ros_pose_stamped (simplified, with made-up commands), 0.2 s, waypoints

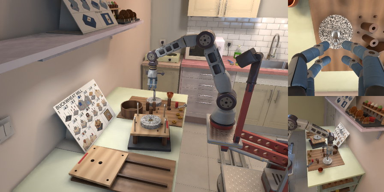R 838 -82 144, 0 0 -100, 0 100 0, 24, tips 19 -20 147, 18 20 147, -18 20 146, -18 -20 146. Base. Camera 554 1312 746, 22 -88 -43, -97 -25 1
pose: {position: {x: 0.8383, y: -0.0820, z: 0.1438}, orientation: {x: -0.002, y: -1.000, z: -0.001, w: 0.001}}
gripper: {position: 0.0245}
thumb: {thumb_x: 0.0186, thumb_y: -0.0202, thumb_z: 0.1465}
index: {index_x: 0.0184, index_y: 0.0203, index_z: 0.1467}
middle: {middle_x: -0.0184, middle_y: 0.0199, middle_z: 0.1465}
ring: {ring_x: -0.0184, ring_y: -0.0199, ring_z: 0.1463}
base: {forward: 0.0000, left: 0.0000, turn_left: 0.000}

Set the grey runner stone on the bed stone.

pose: {position: {x: 0.8383, y: -0.0820, z: 0.1208}, orientation: {x: -0.002, y: -1.000, z: -0.001, w: 0.001}}
index: {index_x: 0.0184, index_y: 0.0205, index_z: 0.1461}
middle: {middle_x: -0.0184, middle_y: 0.0194, middle_z: 0.1468}
ring: {ring_x: -0.0184, ring_y: -0.0192, ring_z: 0.1466}
base: {forward: 0.0000, left: 0.0001, turn_left: 0.000}
